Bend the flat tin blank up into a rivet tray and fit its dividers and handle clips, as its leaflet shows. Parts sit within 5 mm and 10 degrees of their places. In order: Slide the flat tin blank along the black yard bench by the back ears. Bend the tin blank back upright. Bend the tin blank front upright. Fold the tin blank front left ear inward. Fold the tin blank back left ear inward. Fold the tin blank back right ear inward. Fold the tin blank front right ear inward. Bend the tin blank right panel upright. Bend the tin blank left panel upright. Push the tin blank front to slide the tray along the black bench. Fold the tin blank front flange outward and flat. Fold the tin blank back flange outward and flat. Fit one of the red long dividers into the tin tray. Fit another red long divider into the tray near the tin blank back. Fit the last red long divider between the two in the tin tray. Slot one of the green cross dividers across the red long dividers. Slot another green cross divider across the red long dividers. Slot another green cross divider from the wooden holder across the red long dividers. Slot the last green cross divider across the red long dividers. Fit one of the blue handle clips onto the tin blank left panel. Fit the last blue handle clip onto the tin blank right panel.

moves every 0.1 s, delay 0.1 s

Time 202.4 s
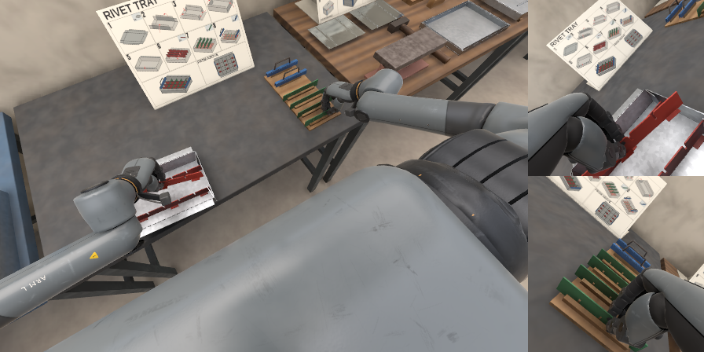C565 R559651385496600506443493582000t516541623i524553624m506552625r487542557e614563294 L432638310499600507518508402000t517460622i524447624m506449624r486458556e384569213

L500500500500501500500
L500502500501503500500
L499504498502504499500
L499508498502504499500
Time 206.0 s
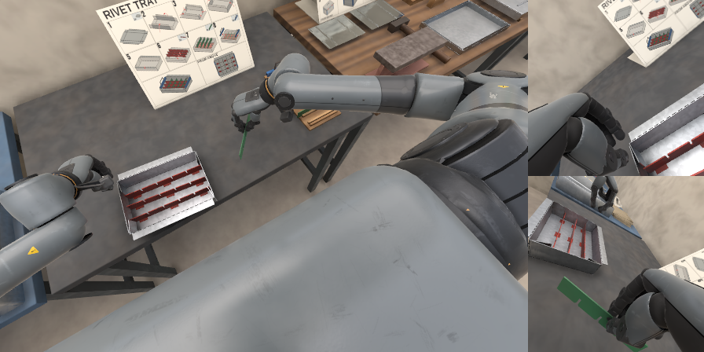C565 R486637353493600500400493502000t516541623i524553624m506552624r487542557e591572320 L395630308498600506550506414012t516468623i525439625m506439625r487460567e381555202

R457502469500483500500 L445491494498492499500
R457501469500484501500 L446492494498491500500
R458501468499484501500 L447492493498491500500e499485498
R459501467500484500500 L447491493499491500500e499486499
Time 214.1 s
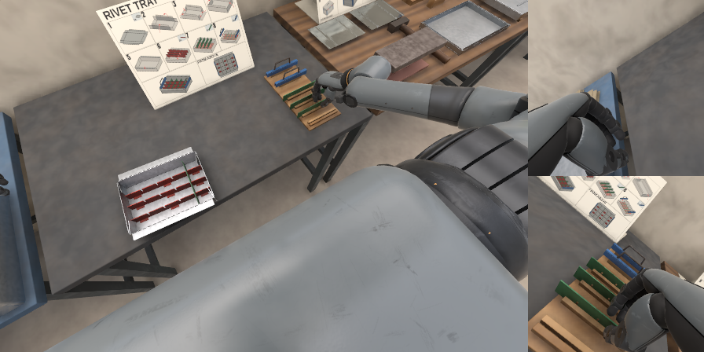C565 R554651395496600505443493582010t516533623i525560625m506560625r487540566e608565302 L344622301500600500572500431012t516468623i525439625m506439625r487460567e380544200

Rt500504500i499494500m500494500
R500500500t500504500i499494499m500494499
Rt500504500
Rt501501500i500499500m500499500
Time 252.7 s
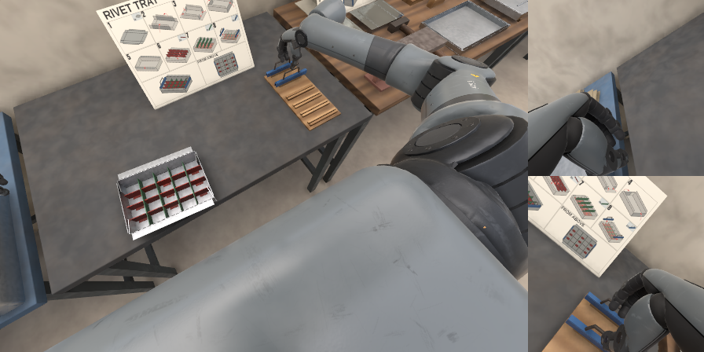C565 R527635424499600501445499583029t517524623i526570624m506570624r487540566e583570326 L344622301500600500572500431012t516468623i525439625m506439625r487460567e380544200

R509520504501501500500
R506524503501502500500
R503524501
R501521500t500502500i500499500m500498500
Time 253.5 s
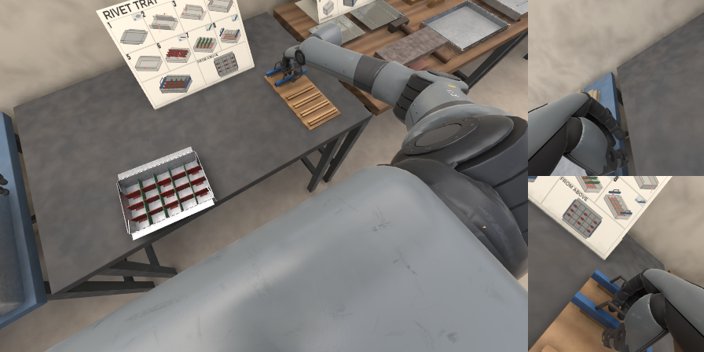C565 R529650425499600502446498584021t517528623i525567624m506565624r487540566e578577326 L344622301500600500572500431012t516468623i525439625m506439625r487460567e380544200

Rt500503500i500497500m500496500
R500501500t500503500i500497500m500496500
Rt500503500i500497500m500496500
Rt500503500i500497500m500496500
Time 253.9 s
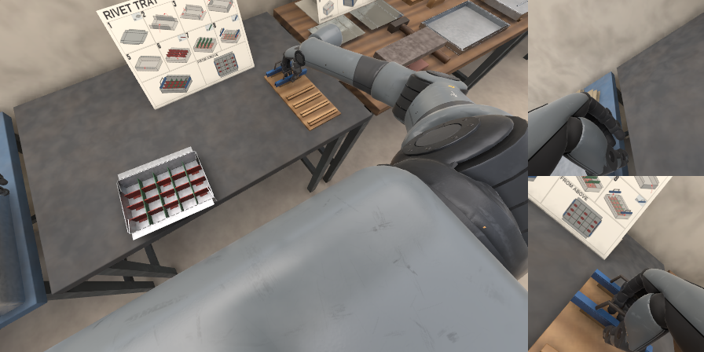C565 R529650425499600502447498584012t517532623i525563624m506560624r487540566e578577326 L344622301500600500572500431012t516468623i525439625m506439625r487460567e380544200

Rt500503500i500497500m500496500
Rt500504500i500496500m500496500
Rt500498500m500501500
Rt500498500i500496500m500501500
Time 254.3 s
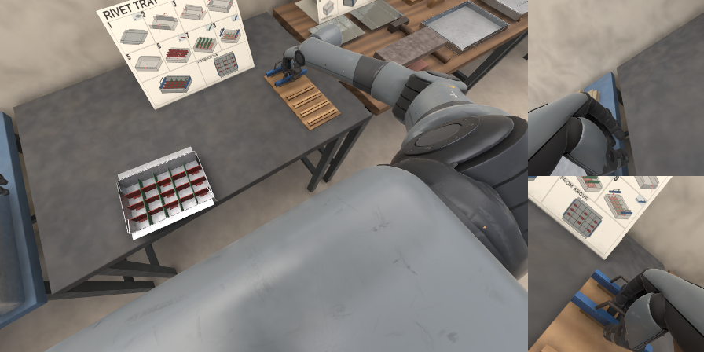C565 R529650425499600502447498584009t517533624i525559624m506558625r487540566e578577326 L344622301500600500572500431012t516468623i525439625m506439625r487460567e380544200

R500500500i500496500
R500492500i500498500
R500482500t501515496i500495498m500493497r500500499
R500468499500497502500t503529488i499488494m500487493r500500497e515483501
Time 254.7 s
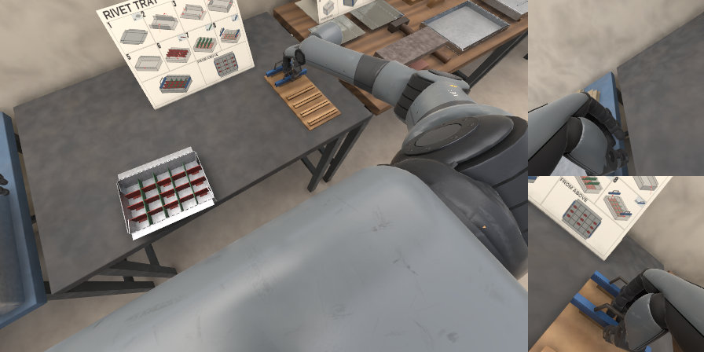C565 R529647425499600502447498584005t517535623i524556624m506557624r487540566e580575325 L344622301500600500572500431012t516468623i525439625m506439625r487460567e380544200

R496461494501493503500t505536482i499483492m500483491
R485466483501491504500t504527485r500500497
R473479471501490505500r500500497
R466492464501490505500t500490504i500502501m500505504r500500504
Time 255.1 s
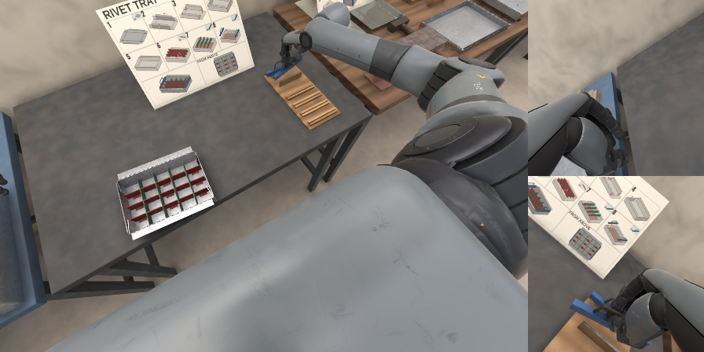C565 R523633418493600503437493577000t517547619i524554623m506550621r487540562e587569324 L344622301500600500572500431012t516468623i525439625m506439625r487460567e380544200

R464499462501490505500t500494504i500499501m500502504
R463502461501489505500t500496504
R463503461502489506500t500501502i500497501m500499501
R464503461501488506500t501508497i500496499m500496498r500500499
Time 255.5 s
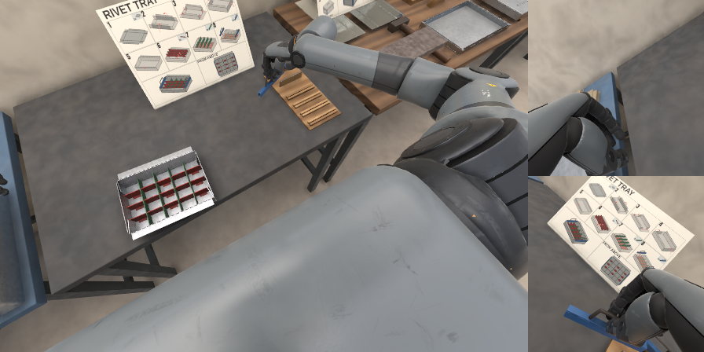C565 R506634401486599504426487566000t517541624i524554625m506552625r487540567e591572320 L344622301500600500572500431012t516468623i525439625m506439625r487460567e380544200

R464502462501487506500t503522489i499489495m500489494r500500497
R464502462502487506500t505534480i499482490m500484489
R463503461502487507500t505532481m500485490r500500497
R464503461501487506500t506530482i499483492m500485491r500500497
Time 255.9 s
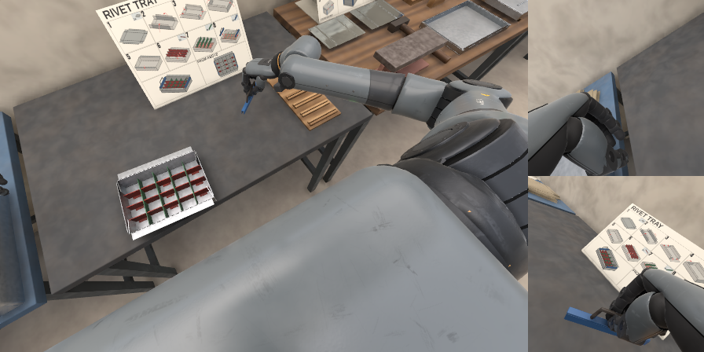C565 R490635384476597503416478550000t516547621i524552624m506549623r487540564e590576318 L344622301500600500572500431012t516468623i525439625m506439625r487460567e380544200

R464502461501487506500r500500497
R464502461502487506500i499482491r500500497
R464503461502487507500r500500497
R464503461501487507500
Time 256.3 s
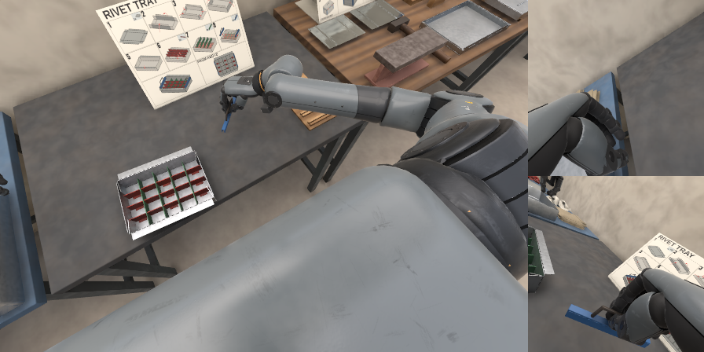C565 R474636367467595500411469532000t516547621i524553624m506549623r487540560e587581317 L344622301500600500572500431012t516468623i525439625m506439625r487460567e380544200

R465502461501487506500r500501498
R464502461502487506500r500501498e484507505
R464502461502487506500
R465502461502487506500r500501499
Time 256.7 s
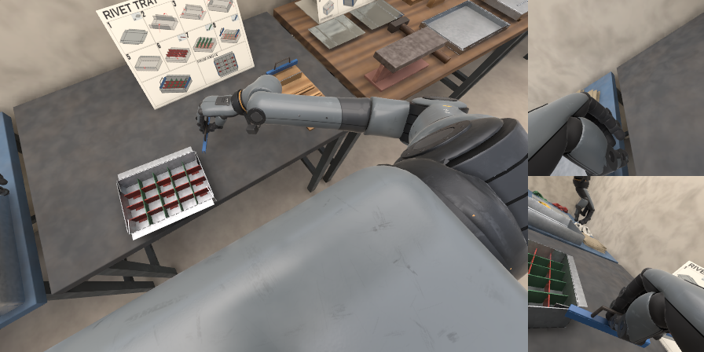C565 R458638350460591495409461514000t516547621i524553624m506549623r487541557e580585319 L344622301500600500572500431012t516468623i525439625m506439625r487460567e380544200

R465503461501487506500
R465503461501487506500r500502499
R464502461502487506500
R464502460502488506500
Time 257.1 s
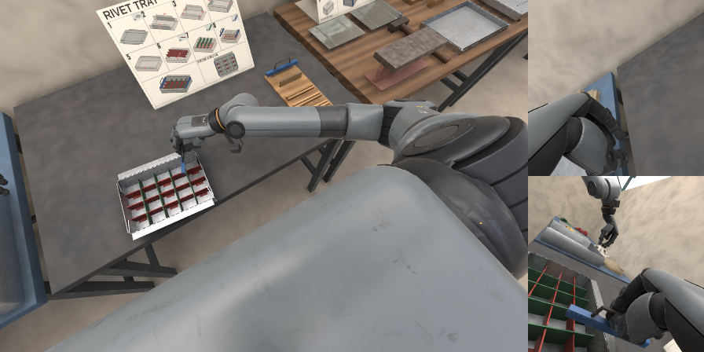C565 R442639333453588488412453495000t516547621i524553624m506549623r486543556e569589321 L344622301500600500572500431012t516468623i525439625m506439625r487460567e380544200

R465502460501488506500
R466503461501487506500
R465502461502487506500
R465502461502487506500
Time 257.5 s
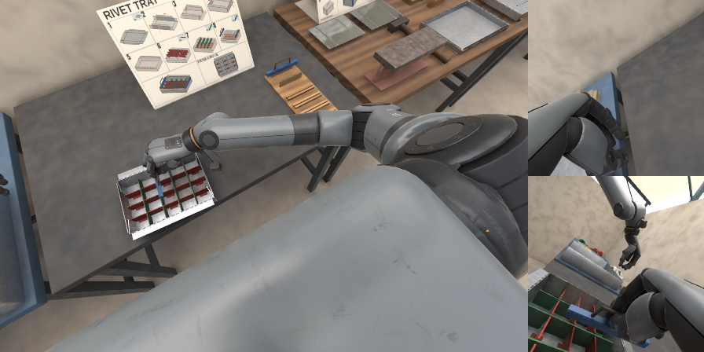C565 R426641316449584481419445477000t516547621i524553624m506548623r486543556e555593321 L344622301500600500572500431012t516468623i525439625m506439625r487460567e380544200

R467502463502488506500
R474501471501491505500
R483500481501494503500
R492500491501497502500i498481491
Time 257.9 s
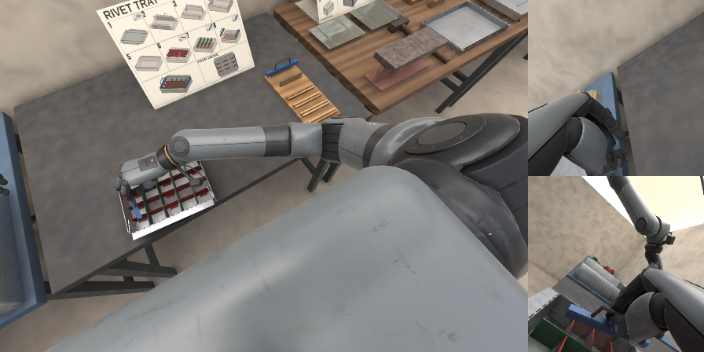C565 R415641303446581475427441465000t516547621i524553624m506548623r486543556e543597317 L344622301500600500572500431012t516468623i525439625m506439625r487460567e380544200

Rm500486492
hold
Ri498481490
R501498500t506530482
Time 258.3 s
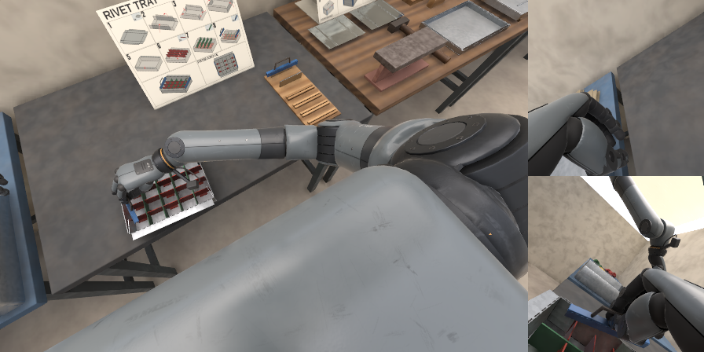C565 R414641302446580475428440464000t516547621i524553624m506548623r486543556e542597317 L344622301500600500572500431012t516468623i525439625m506439625r487460567e380544200

R503490501
R508484504500500498500
R523487513500501495500e521484518
R539494522501502492500
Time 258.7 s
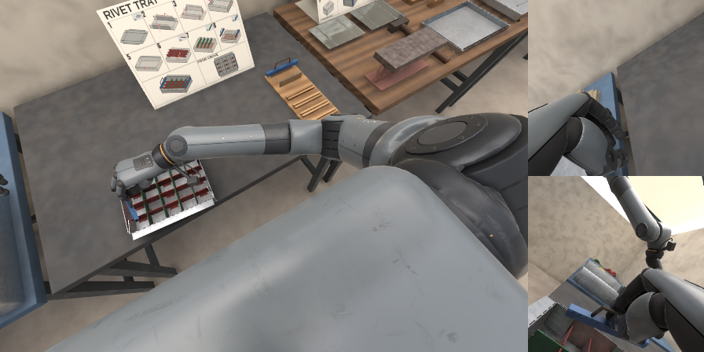C565 R419636305448582476426443465000t516548621i524553624m506548623r486543556e547594321 L344622301500600500572500431012t516468623i525439625m506439625r487460567e380544200

R547499526501502490500
R549500526501502489500
R548501526501502489500
R548502526501502489500
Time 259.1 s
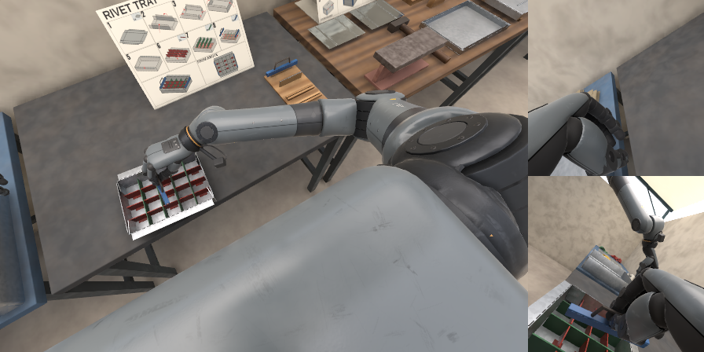C565 R440636316461590479417456467000t516548621i524553624m506548623r486543556e563585326 L344622301500600500572500431012t516468623i525439625m506439625r487460567e380544200

R547501527501502490500
R548501527501502490500e531475503
R548502527501502489500e529474502
R547502527501503489500e526476500
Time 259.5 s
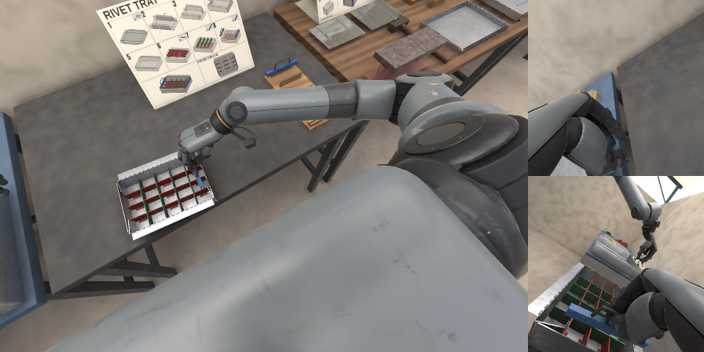C565 R464637329476595482409471470000t516548621i524553624m506548623r486543556e577575327 L344622301500600500572500431012t516468623i525439625m506439625r487460567e380544200

R542506523501502490500e521481498
R535511520501502492500e514487498
R521519512500501495500
R509525505
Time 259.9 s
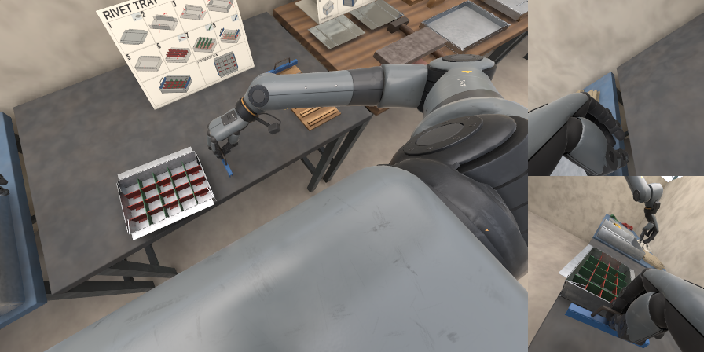C565 R476642336484597483406480472000t516548621i524553624m506548623r486543556e584569326 L344622301500600500572500431012t516468623i525439625m506439625r487460567e380544200

R501525501i498480490
R499520500
R500511500
R501504500
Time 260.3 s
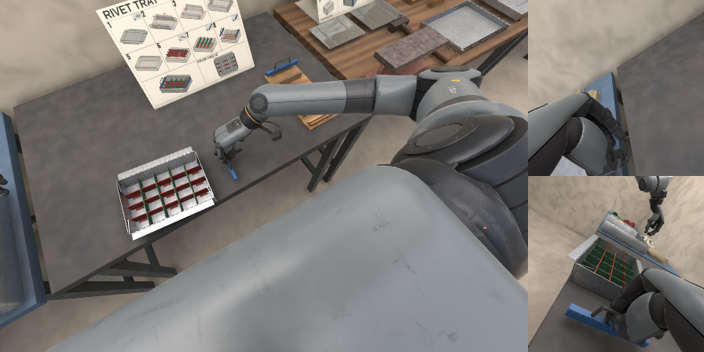C565 R477650336485597483406481472000t516548621i524553624m506548623r486543556e582574325 L344622301500600500572500431012t516468623i525439625m506439625r487460567e380544200

R500500500
hold
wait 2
R500501500
R500503500
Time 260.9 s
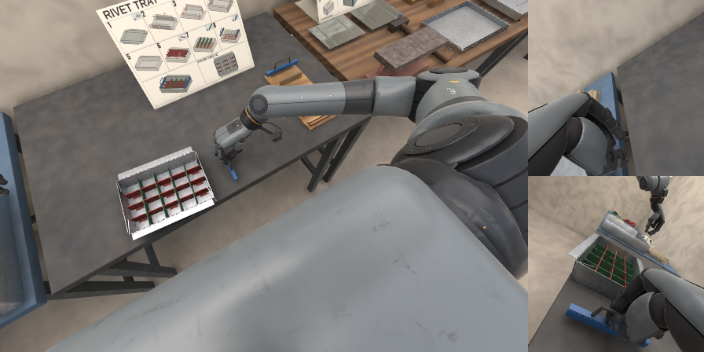C565 R477650337485597483406481472000t516548621i524553624m506548623r486543556e582574325 L344622301500600500572500431012t516468623i525439625m506439625r487460567e380544200

R500504500
R500505500
R500504500
R500503500
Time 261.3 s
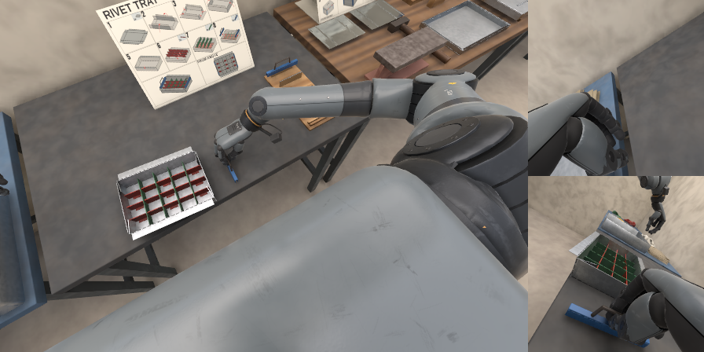C565 R477652337485597483406481472000t516548621i524553624m506548623r486543556e581575325 L344622301500600500572500431012t516468623i525439625m506439625r487460567e380544200

R500502500
R500500500m500487492
hold
hold
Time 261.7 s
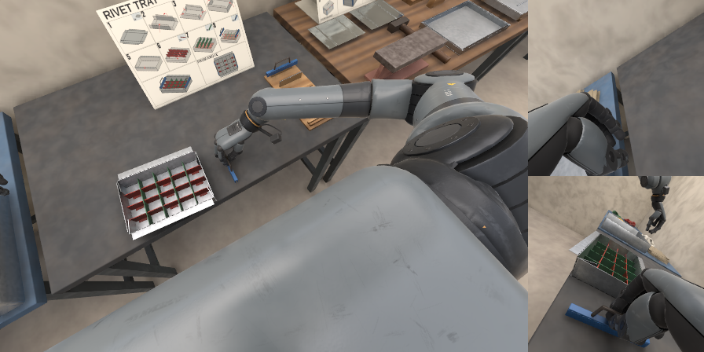C565 R477653337485597483406481472000t516548621i524553624m506548623r486543556e581575325 L344622301500600500572500431012t516468623i525439625m506439625r487460567e380544200

hold
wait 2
R501501500
R501502500
R501503500
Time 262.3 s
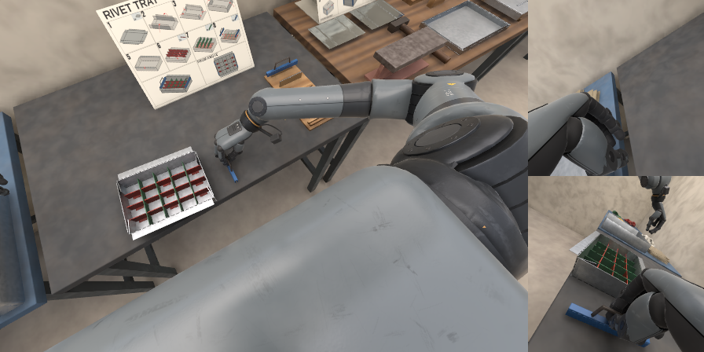C565 R477653337485597483406481472000t516548621i524553624m506548623r486543556e581575325 L344622301500600500572500431012t516468623i525439625m506439625r487460567e380544200

R500503500
hold
hold
R500501500t503516493i499489496m500494497
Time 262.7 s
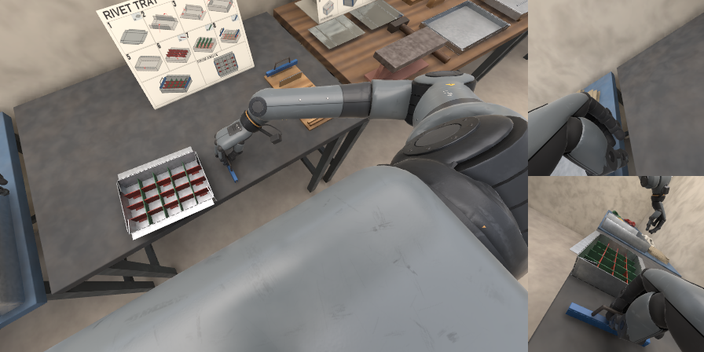C565 R477653337485597483406481472000t516548621i524553624m506548623r486543556e581576325 L344622301500600500572500431012t516468623i525439625m506439625r487460567e380544200

R500500500t500501500i500499500m500499500
R500499500t500499500i500501500m500501500
Rt500499499i500501499m500502499
Rt499499499i500501499m500502499
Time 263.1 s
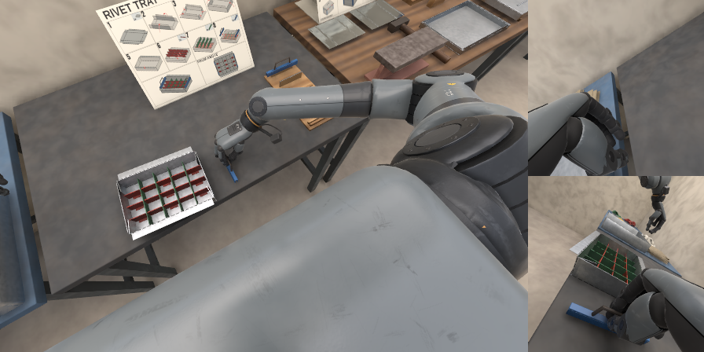C565 R477653337485597483406481472000t517546621i524556625m506550623r486543556e581575325 L344622301500600500572500431012t516468623i525439625m506439625r487460567e380544200

Rt499494500i500504499m500507500r500499502
Rt500486502i501509500m500513501r500499505
Rt500481503i501513501m500516502r500499505
Rt500485502i501510501m500512501r500499505
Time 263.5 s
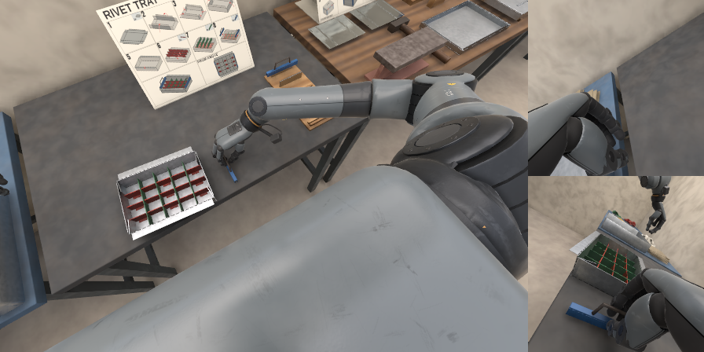C565 R477653337485597483406481472014t517534623i525565624m506563624r487542560e581575325 L344622301500600500572500431012t516468623i525439625m506439625r487460567e380544200

Rt500491501r500499505
Rr500499504
Rt500498500r500499503
hold
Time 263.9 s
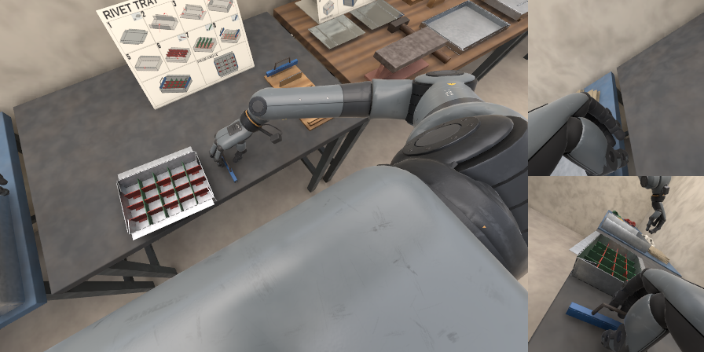C565 R477653337485597483406481472028t517525623i526570625m506569624r487540566e581575325 L344622301500600500572500431012t516468623i525439625m506439625r487460567e380544200

hold
R500501499501499499500
R499501499503497498500
R497503498506494497500
R496504498508492495500
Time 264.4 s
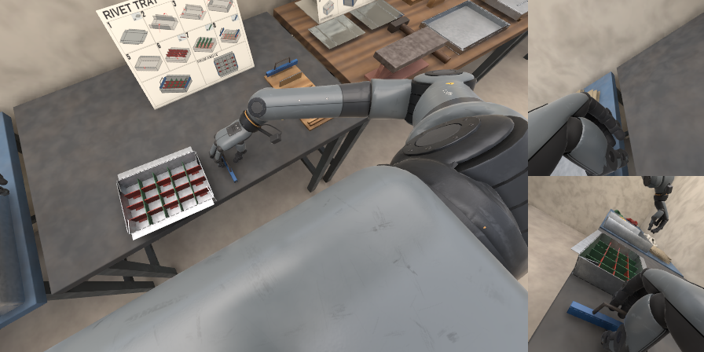C565 R477653337487598486407484468029t517524623i526570625m506569624r487540566e580575326 L344622301500600500572500431012t516468623i525439625m506439625r487460567e380544200

R496505497508491494500
R496504497508491494500t500502500i500496499m500498500
R497503498507493496500t500505500i499494499m500496500
R498502499504496498500i500495500
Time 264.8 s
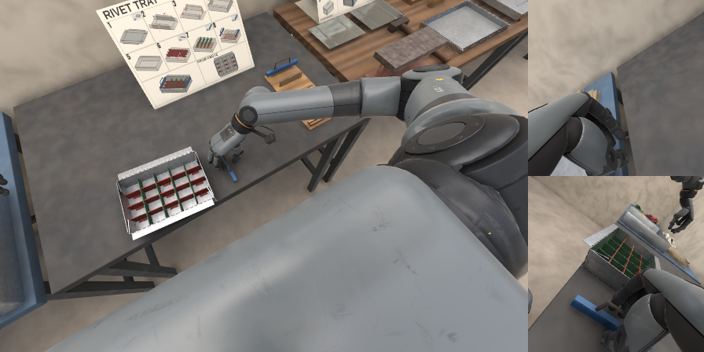C565 R475655336497600497411496455026t517525623i525568624m506568624r487540566e575575328 L344622301500600500572500431012t516468623i525439625m506439625r487460567e380544200

R499501499502498499500t500504500i500497500m500496500
Rt500503500i500496500m500496500
Rt500503500i500496500m500496500
Rt500504500i500496500m500496500
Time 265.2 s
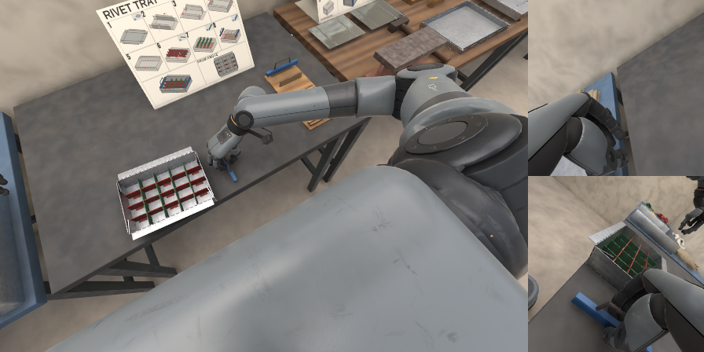C565 R475655336498600500412498453016t517530623i525562624m506563624r487540566e575575328 L344622301500600500572500431012t516468623i525439625m506439625r487460567e380544200

Rt500504500i500496500m500496500
Rt500504500i500496500m500496500
Rt500504500i500496500m500496500
Rt501500500i500499500m500501500
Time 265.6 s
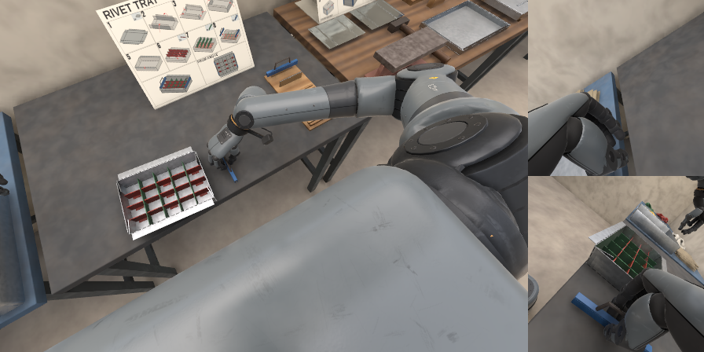C565 R475655336498600499412498453008t517534624i524558625m506558625r487540566e575575328 L344622301500600500572500431012t516468623i525439625m506439625r487460567e380544200

Rt502514495i499494497m500494497r500500499
Rt504528487i499487494m500488493r500500497
R500499500t505537480i498481491m500482490
R500492500t505535482m500483491r500500497
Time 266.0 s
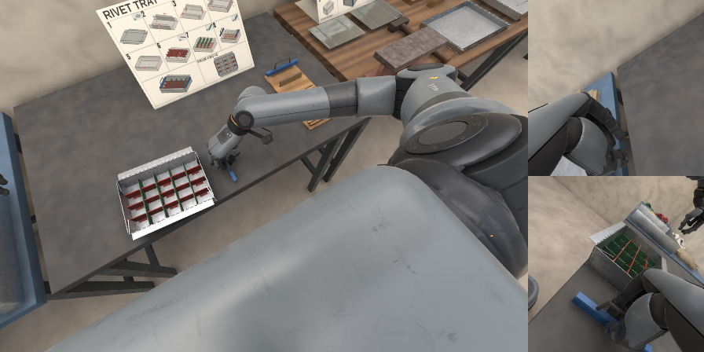C565 R475655336498600499412498453004t517537623i524558624m506557624r487540564e575575328 L344622301500600500572500431012t516468623i525439625m506439625r487460567e380544200

R501483500r500500497
R500471500499500502500r500500497
R497463498498500504500r500500497
R485467491497501505500
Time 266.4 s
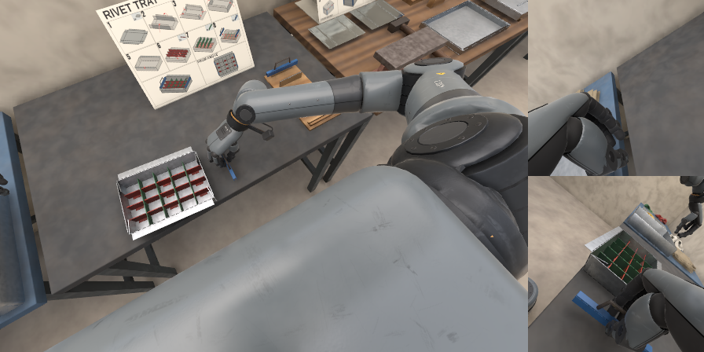C565 R475646336496600499412496453004t517537623i524558624m506557624r487540561e578570329 L344622301500600500572500431012t516468623i525439625m506439625r487460567e380544200

R471477484497501506500r500501497
R461489478496501508500
R458498476495501510500e478518500
R457502475495502511500r500501499
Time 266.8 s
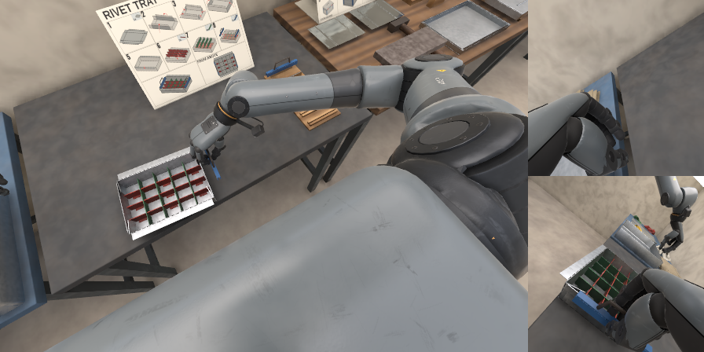C565 R459638327484598492413482455004t517537623i524558624m506557624r487541557e572575330 L344622301500600500572500431012t516468623i525439625m506439625r487460567e380544200

R457502476495502512500
R457503475494502512500
R457503475495502512500
R457503476495502512500
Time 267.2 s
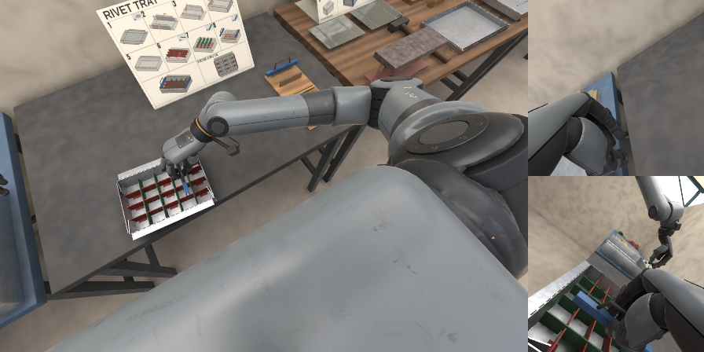C565 R439639316467593485416464459004t517537623i524558624m506557624r487542557e560585327 L344622301500600500572500431012t516468623i525439625m506439625r487460567e380544200

R457502476495502512500
R457503476495502512500
R460503476495501512500
R469502482496501509500
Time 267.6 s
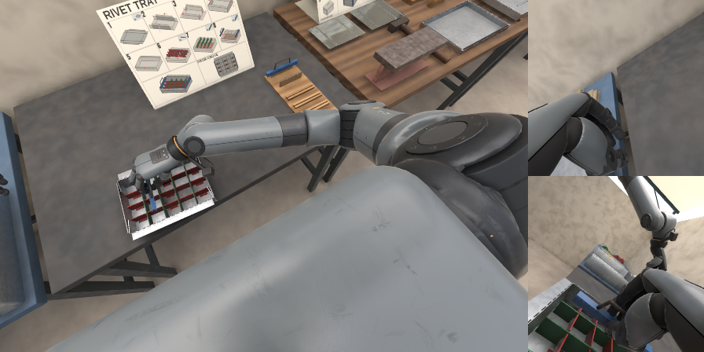C565 R422640306453586480422449464004t517537623i524558624m506557624r487542557e547594320 L344622301500600500572500431012t516468623i525439625m506439625r487460567e380544200

R480502489497501506500
R490501495
hold
hold
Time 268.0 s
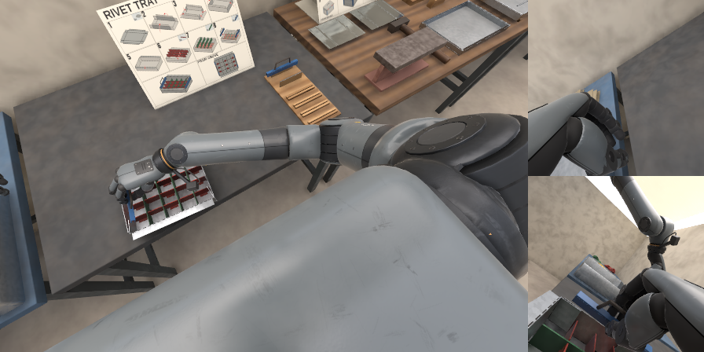C565 R414641302447581477426442466004t517537623i524558624m506557624r487542557e543597317 L344622301500600500572500431012t516468623i525439625m506439625r487460567e380544200

hold
R500507498502503502500
R499515497504504503500
R498516497503503502500
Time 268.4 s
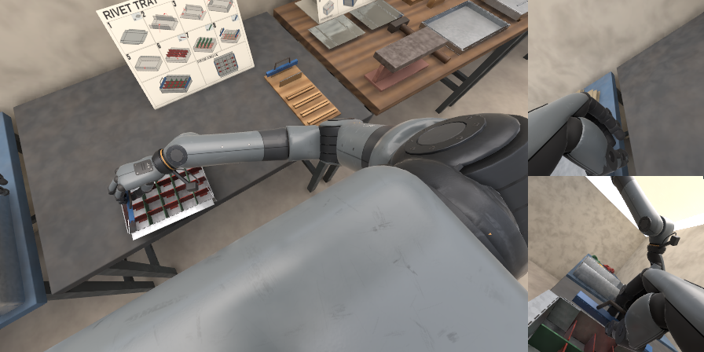C565 R414644301444581481426441467004t517537623i524558624m506557624r487542557e544599315 L344622301500600500572500431012t516468623i525439625m506439625r487460567e380544200

R496512498e495503497
R493507497e492501499
R492503497e491500499
R493500497
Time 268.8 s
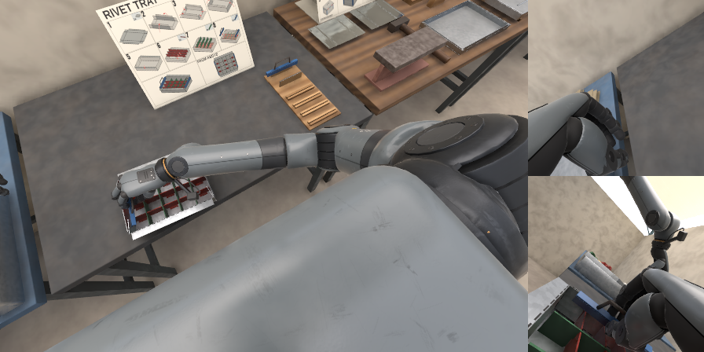C565 R412647300444581482426441467004t517537623i524558624m506557624r487542557e541599314 L344622301500600500572500431012t516468623i525439625m506439625r487460567e380544200

R494499497
R496499498501500499500
R499497499502500496500
R499491498504500491500
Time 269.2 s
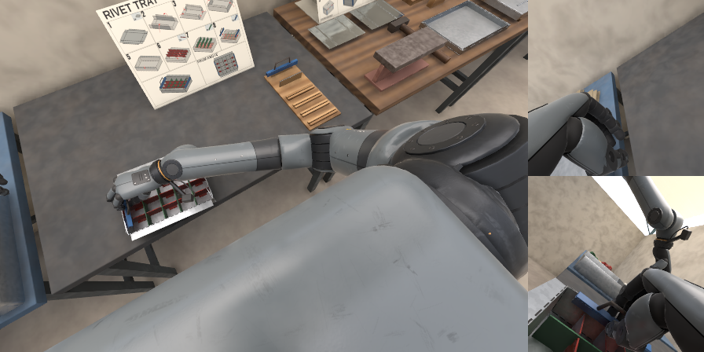C565 R410647300446582483424444466004t516537623i524557624m506558624r487542557e539598315 L344622301500600500572500431012t516468623i525439625m506439625r487460567e380544200

R497485498506500487500
R496487497507500484500
R494492498508501483500
R493496497509501483500
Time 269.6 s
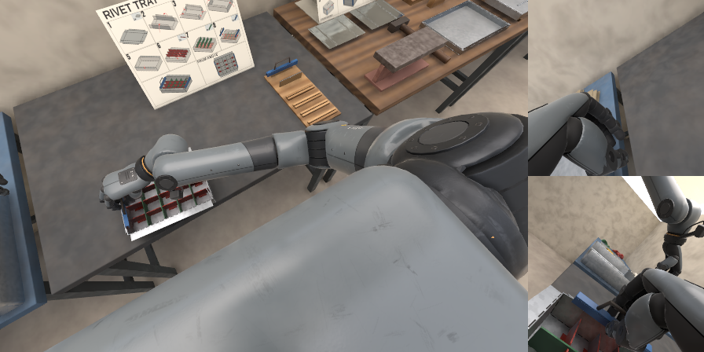C565 R409643299463592491415462462004t516537623i524557624m506558624r487542557e533597315 L344622301500600500572500431012t516468623i525439625m506439625r487460567e380544200

R493498497509500483500
R493499496508500482500
R493499496508500483500
R495501497505500489500
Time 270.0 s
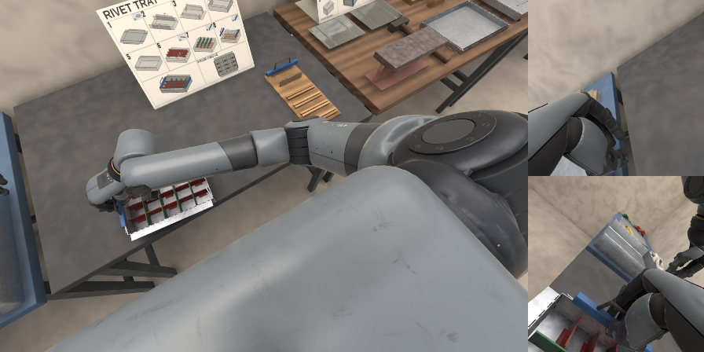C565 R407642298488599503409490460004t516537623i524557624m506558624r487542557e520592315 L344622301500600500572500431012t516468623i525439625m506439625r487460567e380544200

R498503499502500496500
R501506500
R501508500
R500510500
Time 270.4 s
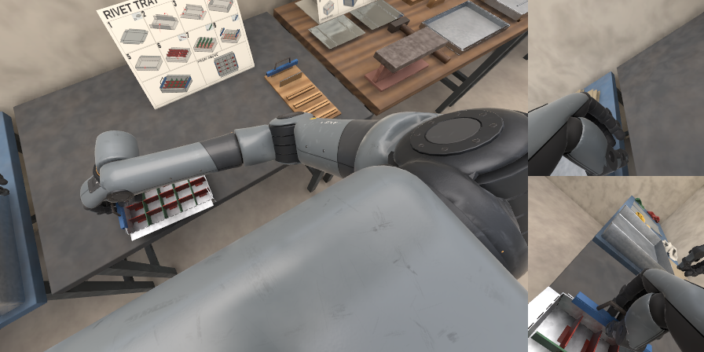C565 R406644298495600506409498460004t516537623i524557624m506558624r487542557e518592315 L344622301500600500572500431012t516468623i525439625m506439625r487460567e380544200

R500511500
R501514501
R502516501
R501512501
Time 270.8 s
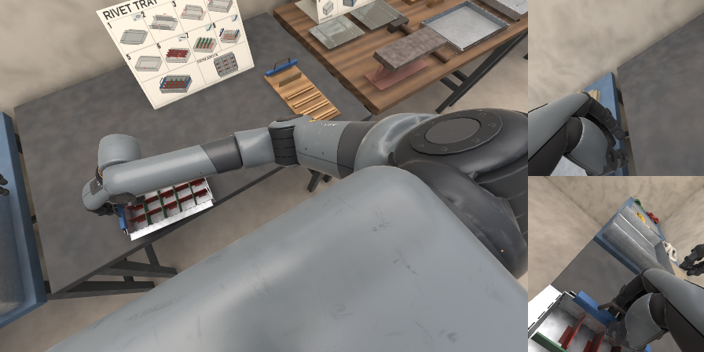C565 R406648298494600506409497460004t516537623i524557624m506557624r487542557e518592314 L344622301500600500572500431012t516468623i525439625m506439625r487460567e380544200

hold
hold
hold
hold
